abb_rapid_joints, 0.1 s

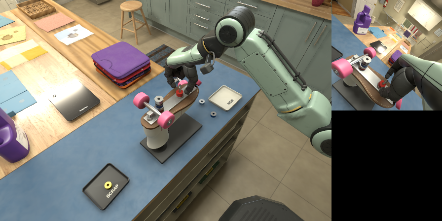R joints -11 12 115 1 -89 -1, 606 129 245, 0 0 -100, 98 22 1, 18, tips 20 30 148, 20 82 150, 8 53 84, -13 49 79. Torso joints 840. Camera 269 484 704, 49 -42 -76, -68 -74 -3
MoveAbsJ [-11.5,11.6,114.5,0.8,-88.8,-0.8], vmax, fine, tool0;
g_MoveTo 18.4;
Set_thumb [19.6,30.2,148.4];
Set_index [20.1,82.1,150.0];
Set_middle [8.3,53.4,84.3];
Set_ring [-13.4,48.8,78.5];
Set_torso [840.2];

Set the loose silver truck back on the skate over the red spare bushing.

MoveAbsJ [-11.3,14.8,117.6,0.9,-95.2,-0.9], vmax, fine, tool0;
g_MoveTo 20.3;
Set_thumb [19.6,28.2,148.4];
Set_index [20.1,84.1,150.0];
Set_middle [7.5,53.6,86.7];
Set_ring [-13.5,48.9,78.9];
